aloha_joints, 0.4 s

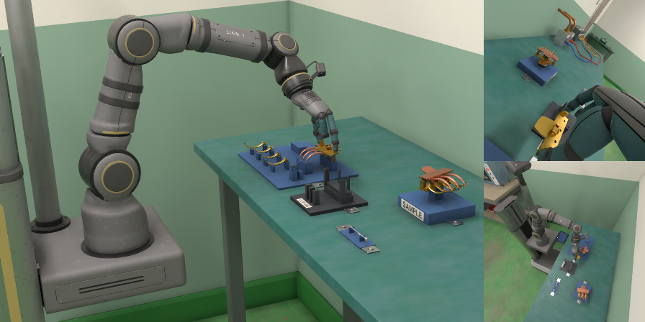R joints -8 9 -5 98 -44 70 111, 491 -95 897, 20 -7 -98, 1 -100 7, 41, tips 13 3 105, 13 75 105, 5 38 53. Torso joints 358. Base. Camera -163 -1524 1399, 30 90 -32, 94 -33 -5
[-0.132, 0.163, -0.079, 1.714, -0.769, 1.220, 1.939, 0.50, 0.013, 0.003, 0.105, 0.013, 0.075, 0.105, 0.005, 0.038, 0.053, 0.358, 0.000, 0.000, 0.000]

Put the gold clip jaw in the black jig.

[-0.026, 0.093, -0.170, 1.848, -0.848, 0.994, 1.917, 0.32, 0.013, 0.017, 0.105, 0.013, 0.062, 0.105, 0.005, 0.037, 0.053, 0.358, 0.000, 0.000, 0.000]
